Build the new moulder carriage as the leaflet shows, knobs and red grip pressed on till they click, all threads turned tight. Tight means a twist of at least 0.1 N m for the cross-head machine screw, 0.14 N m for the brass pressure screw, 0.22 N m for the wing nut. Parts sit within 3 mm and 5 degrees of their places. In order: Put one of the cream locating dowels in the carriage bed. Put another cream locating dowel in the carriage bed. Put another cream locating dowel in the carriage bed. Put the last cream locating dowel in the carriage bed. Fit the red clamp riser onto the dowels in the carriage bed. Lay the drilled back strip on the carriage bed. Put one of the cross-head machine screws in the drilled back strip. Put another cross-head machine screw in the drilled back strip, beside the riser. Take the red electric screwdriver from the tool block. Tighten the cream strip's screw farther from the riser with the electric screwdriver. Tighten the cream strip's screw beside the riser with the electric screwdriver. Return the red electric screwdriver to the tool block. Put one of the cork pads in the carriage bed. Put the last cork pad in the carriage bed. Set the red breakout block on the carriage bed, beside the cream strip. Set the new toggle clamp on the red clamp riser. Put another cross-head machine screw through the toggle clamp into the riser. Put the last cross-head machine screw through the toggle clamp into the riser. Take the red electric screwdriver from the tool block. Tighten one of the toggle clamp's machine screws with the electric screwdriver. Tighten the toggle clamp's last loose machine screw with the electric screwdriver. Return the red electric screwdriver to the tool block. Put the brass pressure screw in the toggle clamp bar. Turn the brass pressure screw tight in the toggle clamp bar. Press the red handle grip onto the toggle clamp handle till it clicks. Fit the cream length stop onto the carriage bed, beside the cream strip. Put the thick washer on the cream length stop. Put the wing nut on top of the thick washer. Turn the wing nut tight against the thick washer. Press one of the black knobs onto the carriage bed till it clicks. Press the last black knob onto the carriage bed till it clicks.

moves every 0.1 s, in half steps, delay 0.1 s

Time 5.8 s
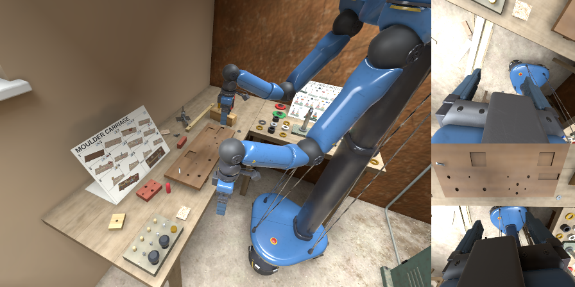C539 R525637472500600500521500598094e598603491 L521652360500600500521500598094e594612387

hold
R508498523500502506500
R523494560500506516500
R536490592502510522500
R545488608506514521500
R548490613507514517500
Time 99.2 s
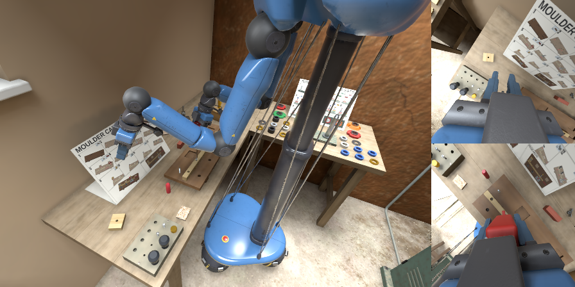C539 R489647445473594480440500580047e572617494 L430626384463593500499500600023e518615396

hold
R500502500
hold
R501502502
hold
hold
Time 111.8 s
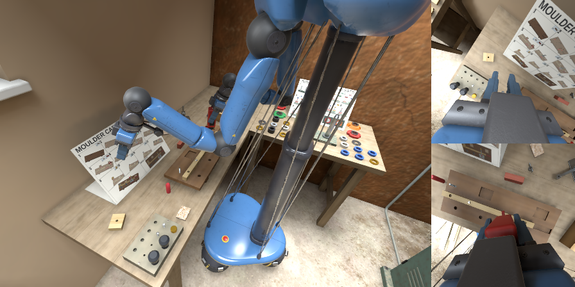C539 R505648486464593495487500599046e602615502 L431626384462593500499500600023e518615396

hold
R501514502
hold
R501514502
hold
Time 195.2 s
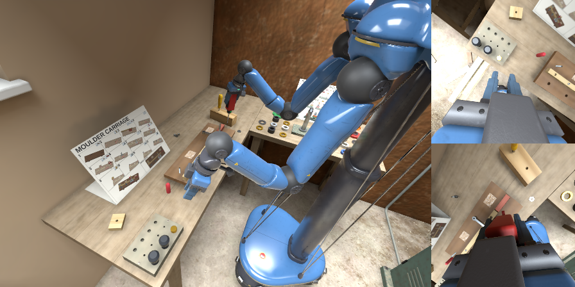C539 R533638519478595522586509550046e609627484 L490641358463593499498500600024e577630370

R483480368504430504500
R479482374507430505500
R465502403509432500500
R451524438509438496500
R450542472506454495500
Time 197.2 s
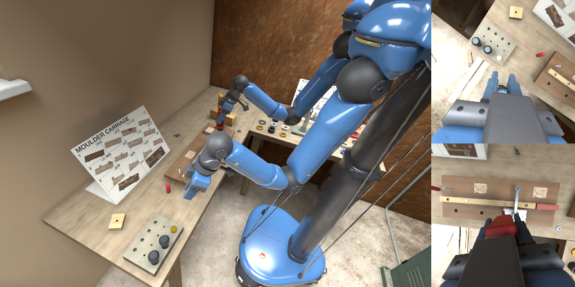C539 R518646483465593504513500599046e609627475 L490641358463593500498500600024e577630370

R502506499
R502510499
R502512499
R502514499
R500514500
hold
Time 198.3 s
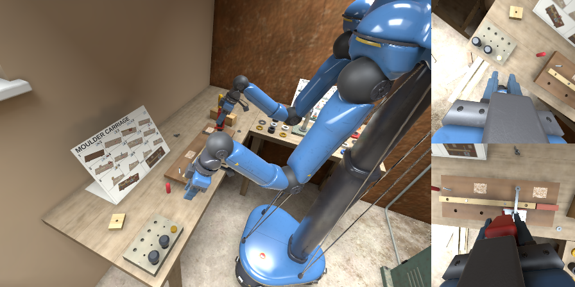C539 R518647483464593505513500599046e610628475 L490641358463593500498500600024e578630371

R500514500
hold
hold
R500514500
hold
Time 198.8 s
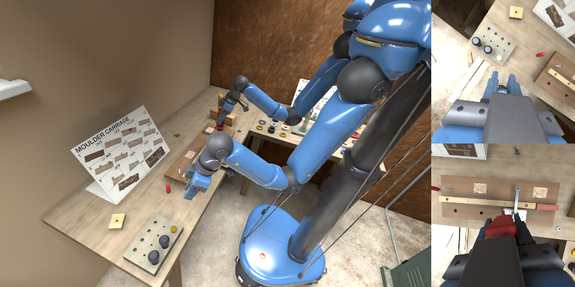C539 R518647483464593505513500599046e610628475 L490641358463593500498500600024e577630370

hold
R500516500 L498500501
hold
hold
hold
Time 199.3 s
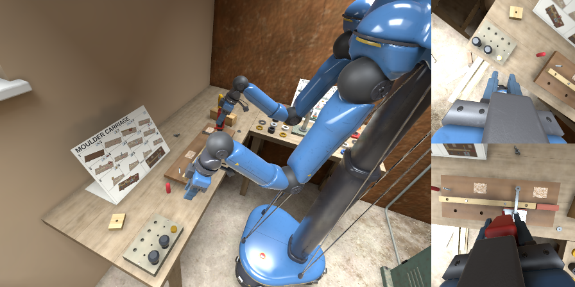C539 R518647483464593505513500599046e610628475 L491641358463593500498500600024e577630370

hold
R500516500
hold
hold
hold
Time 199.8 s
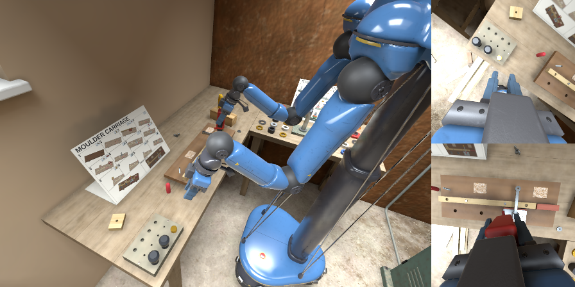C539 R518648483464593505513500599046e610628475 L490641358463593500498500600024e577630370

hold
hold
R502514499
hold
R500514500
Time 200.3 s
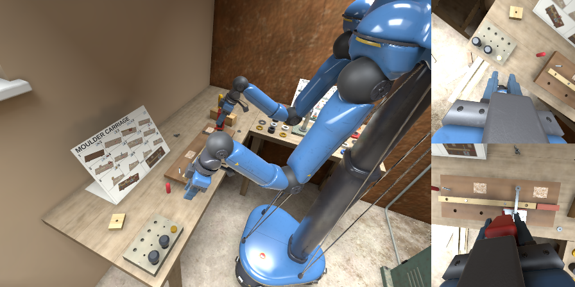C539 R518648483464593505513500599046e610628475 L490641358463593500498500600024e577630370

R500516500
hold
hold
hold
hold
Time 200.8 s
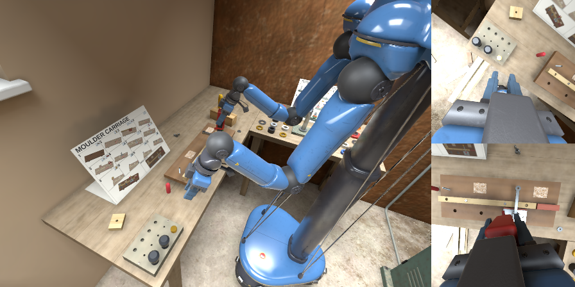C539 R518648483464593505513500599046e610628475 L491641358463593500498500600024e577630370

hold
hold
R502514499
hold
R500514500
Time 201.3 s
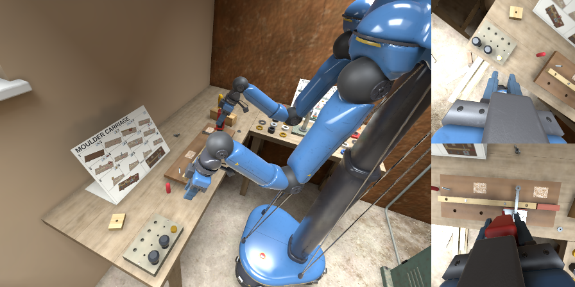C539 R518648483464593505513500599046e610628475 L490641358463593500498500600024e577630370

R500516500
hold
hold
hold
hold
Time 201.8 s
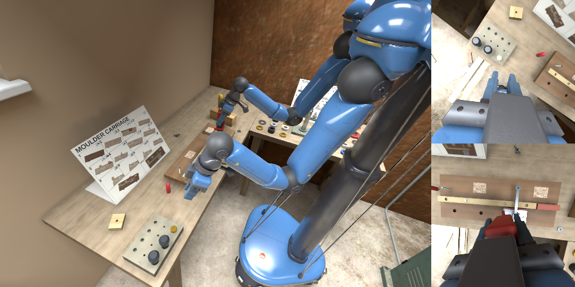C539 R518649483464593505513500599046e611628475 L490641358463593500498500600024e577630370

hold
hold
hold
hold
R501514502
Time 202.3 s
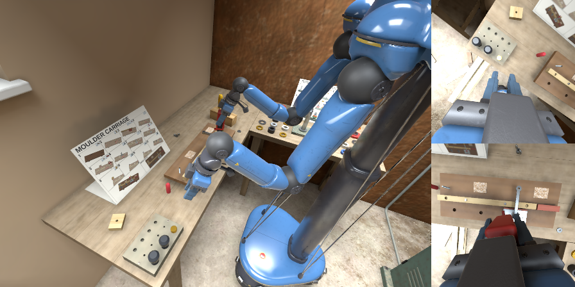C539 R518649483464593505511499599046e610628475 L490641357463593500498500600024e577630370

hold
R501512502
R501506502
R501502502499502498500
R502500499499498498500
R502500499499496498500
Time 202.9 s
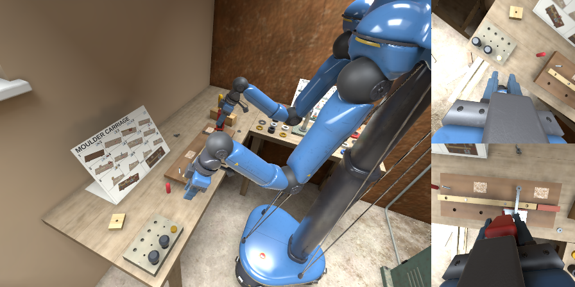C539 R518649483464593504511500599046e611628475 L490641358463593500498500600024e577631370

R502498499
R502496499
R502492499
R502488499
hold
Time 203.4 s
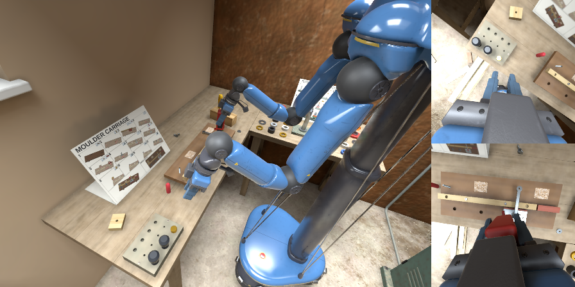C539 R517648483465593503509500600046e610628476 L490641358463593499498500600024e577630370

hold
hold
R510474497500502500500
R523450493500506500500
R538436492499512503500
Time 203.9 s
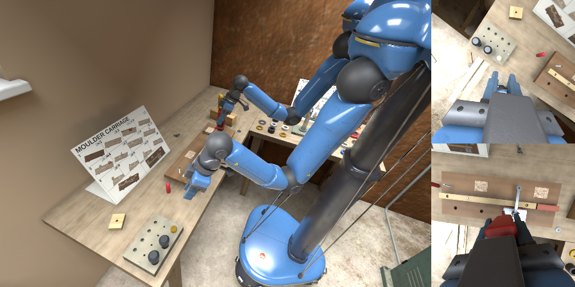C539 R518646483465594503510500599046e610627476 L490641358463593499498500600024e577630370

R552438501499516503500
R550458533501520502500
R536488567501524502500
R506518580499524498500
R480538575499522494500
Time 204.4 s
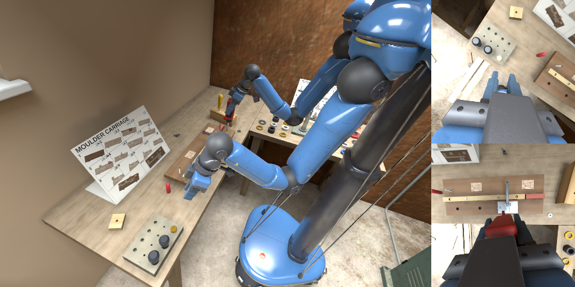C539 R530634489464593509526501596046e613629477 L490641357463593500498500600024e577630370

R475544553500516496500
R484542526502508499500
R495524507
hold
R502498499
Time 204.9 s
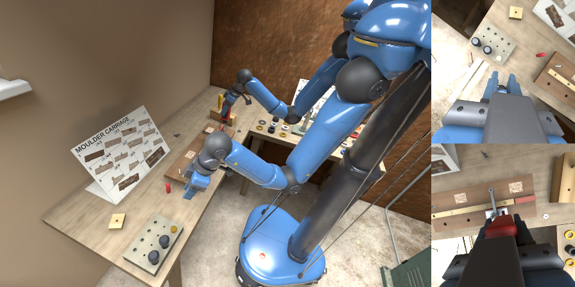C539 R525644501468594513538500593046e612628479 L490641358463593499498500600024e577630371

hold
hold
R498502501
R498506501501500502500
R502508499
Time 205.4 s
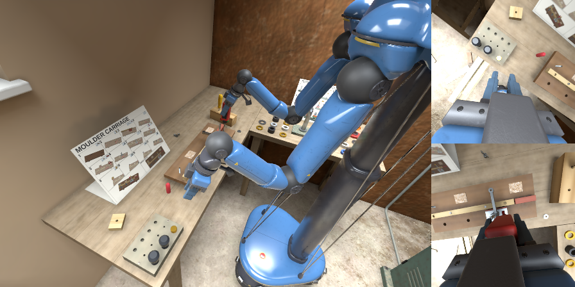C539 R525645502468594513538500593046e612628479 L490641358463593499498500600024e577630370

R502508499
hold
hold
hold
R502502499
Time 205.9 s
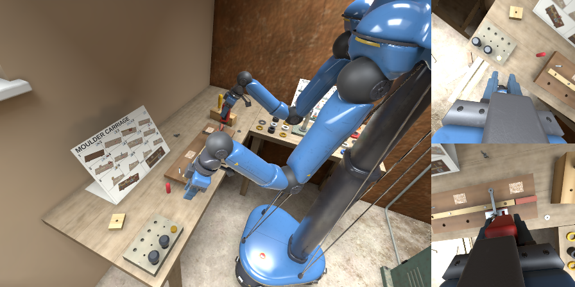C539 R525646501467594513538500593046e613629479 L490641358463593500498500600024e577630370

R502506499
R502510499
R501514502500500500500
R501514502
hold
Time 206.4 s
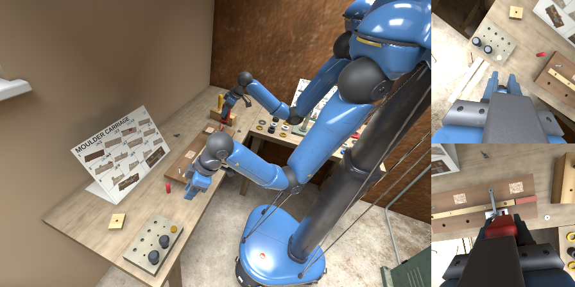C539 R525647501466593513538500593046e614629479 L491641357463593500498500600024e578630371

hold
R498516501
hold
hold
hold
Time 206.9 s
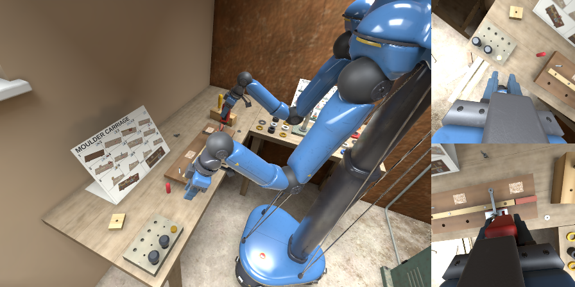C539 R525647501467593513538500593046e614629479 L491641358463593500498500600024e578630371

hold
R501516502
hold
hold
hold
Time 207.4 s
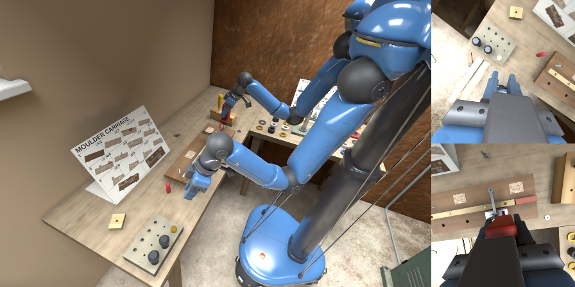C539 R525647501467593513538500593046e614629479 L490641358463593500498500600024e577630370

hold
hold
hold
R500514500
hold
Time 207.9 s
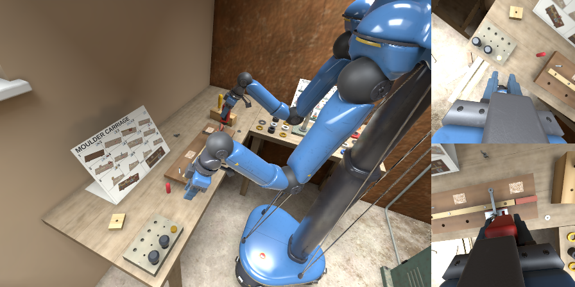C539 R525647501467593513538500593046e614629479 L490641358463593500498500600024e577630370

R501516502
hold
hold
hold
hold
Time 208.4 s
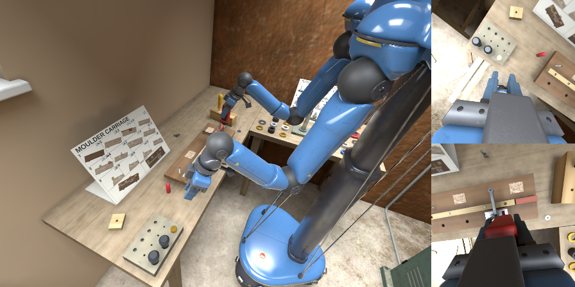C539 R525648501466593513538500593046e614629479 L490641358463593500498500600024e577630370

hold
R500516500
hold
hold
hold
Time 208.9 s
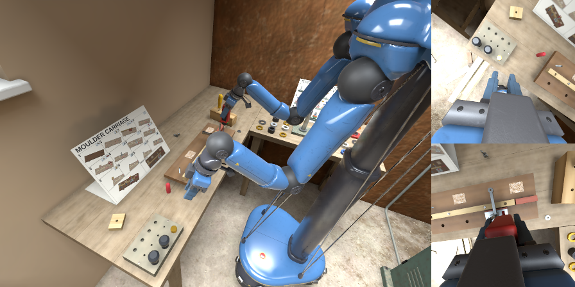C539 R525648501467593514538500593046e614629479 L491641358463593500498500600024e577630370

hold
hold
hold
R501516502
hold
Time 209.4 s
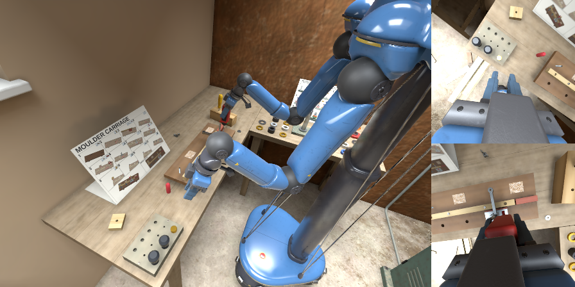C539 R525648501467593513538500593046e614629479 L490641358463593500498500600024e577630370

hold
hold
hold
hold
hold
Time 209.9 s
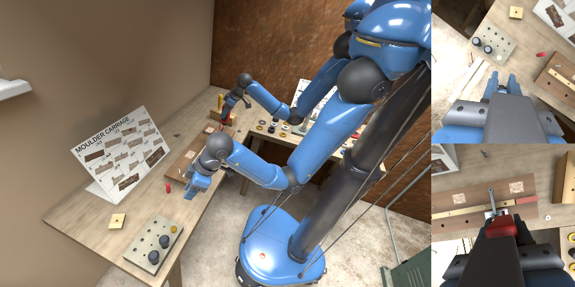C539 R525648501467593513538500593046e615629479 L490641358463593500498500600024e577630370

R500514500
hold
R500516500
hold
hold
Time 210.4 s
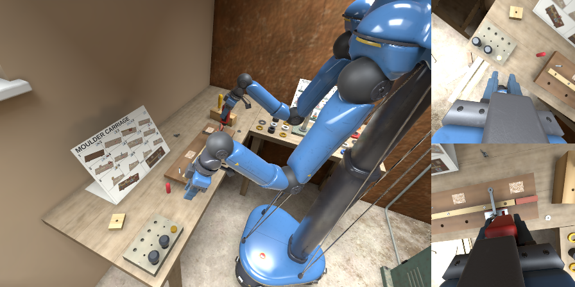C539 R525649501467593514538500593046e615629479 L490641358463593500498500600024e577630370

hold
hold
hold
hold
hold
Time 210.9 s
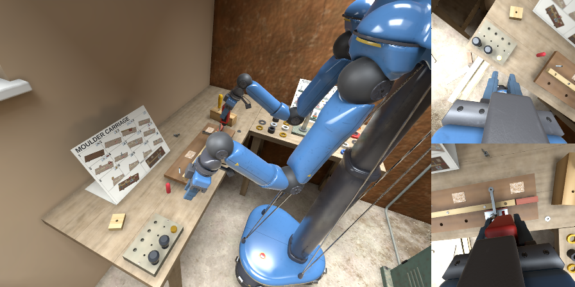C539 R525649501467593513536499593046e615629479 L490641357463593500498500600024e577630370

R502508504
R502502504
R501502502497500499500
R501500502499496498500
hold
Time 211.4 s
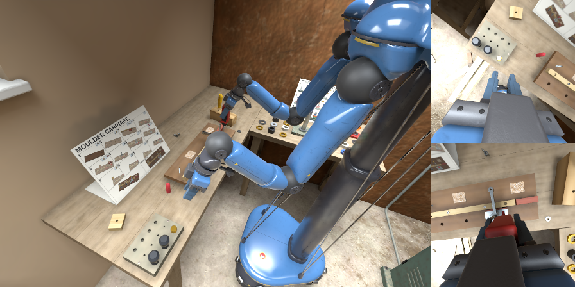C539 R525649501467593512535501594046e615629479 L490641358463593500498500600024e577631370

R502498499
R502494499
R500490500
R500490500500500500500
hold
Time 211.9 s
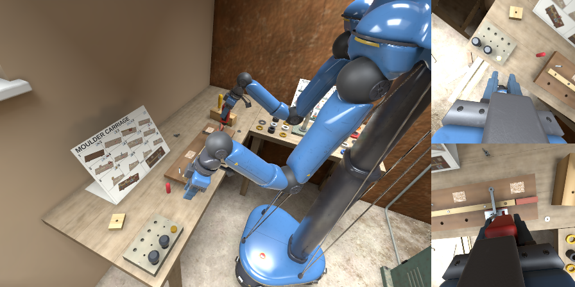C539 R525648501467594512535500594046e614629479 L490641358463593500498500600024e577630370

hold
R505476515497510499500
R509456536496524496500
R514452564492544493500
R521462590489562492500
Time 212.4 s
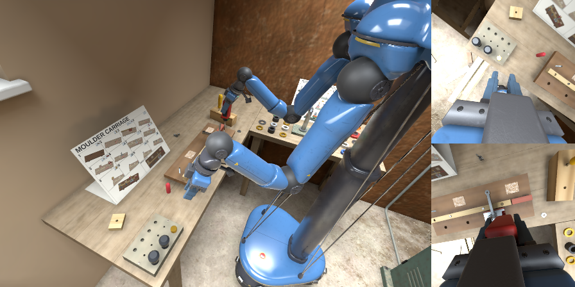C539 R526642507470595514547502588046e611628481 L490641358463593500498500600024e577630370

R524480606492574493500
R525498613496578497500
R526504614500580500500
R526504614502580499500
R526504614502580495500
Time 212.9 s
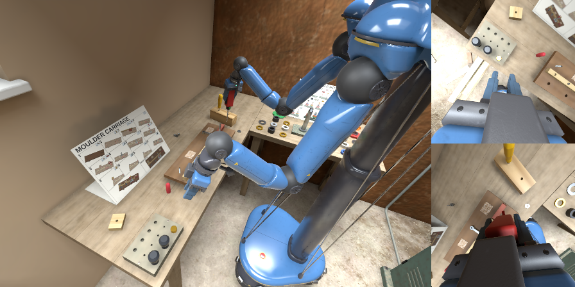C539 R533639537488596524594504534046e603623491 L490641358463593500498500600024e577630370

R528504614503580492500
R528504614508580494500
R525506608512576496500
R519516578513556498500
R512524546509532500500
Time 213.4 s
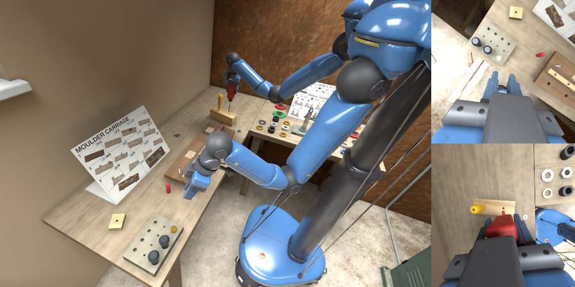C539 R540642568513595529592499462046e594613506 L490641358463593499498500600024e577630370

R505516520504514500500
hold
hold
hold
hold
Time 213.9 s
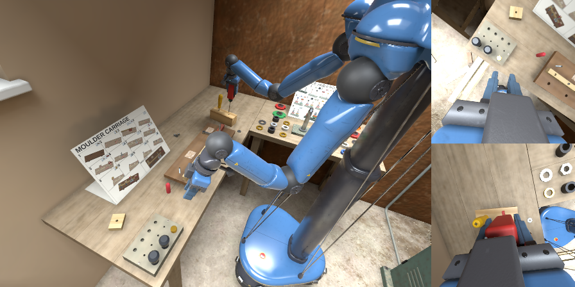C539 R541645572516594530588500453046e593612508 L490641358463593500498500600024e577630370

hold
R504508498502500499500
R504518496504500500500
R503518496
R501512497
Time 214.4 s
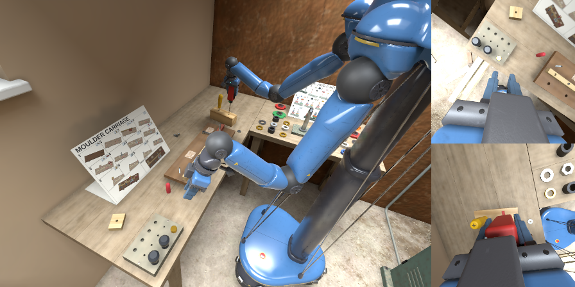C539 R542648572516593532588501453046e594613507 L490641358463593499498500600024e577630370

R501506497
hold
R500498500
hold
R502500499
R502520499
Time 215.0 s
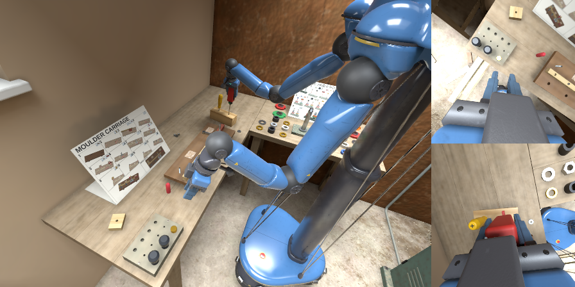C539 R542650572516593532588501453046e595613507 L490641358463593499498500600024e577630370

R502542499
R501552502
R501548502
R502538499
R502528499
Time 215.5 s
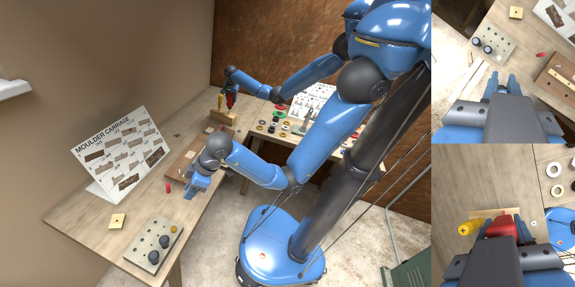C539 R541661572516594531588501453046e596615506 L490641358463593499498500600024e577630370

R502512499
hold
hold
R501500502502500499520
hold
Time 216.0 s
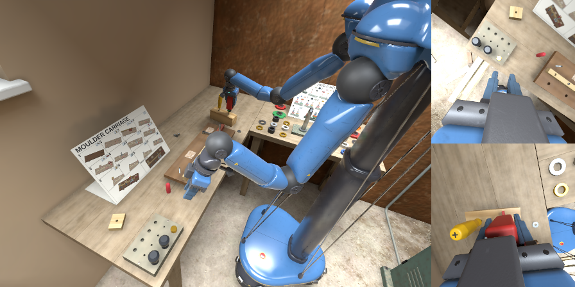C539 R542665571516594531588501453046e597615505 L490641358463593499498500600024e577630370

hold
hold
hold
hold
hold
R501498497
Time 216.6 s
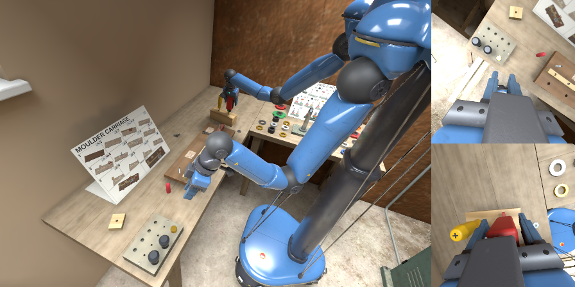C539 R542665572516593532588501453066e596615505 L490641358463593499498500600024e577630371

hold
hold
hold
R495468489 L489538496504486491519
R489434479 L476578492511470481500
